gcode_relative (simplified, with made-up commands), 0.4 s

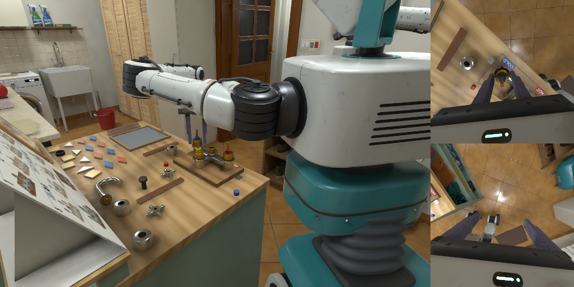R 384 -217 260, 0 0 -100, 0 -100 0, 128. L 524 303 80, 0 0 -100, -12 -99 0, 46. Base. Camera -370 388 481, 89 -16 -42, -18 -98 -2

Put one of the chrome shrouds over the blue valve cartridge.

T2 G91 G1 X0.1 Y-0.1 Z30.1
